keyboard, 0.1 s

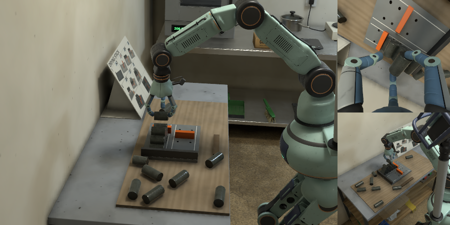R -12 830 1687, 2 99 16, -9 16 -98, 58, tips 0 -35 145, 33 17 146, -34 17 146. Base. Camera 993, 1 44 90, 100 -2 0

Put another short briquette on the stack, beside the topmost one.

> a1 s1 x15
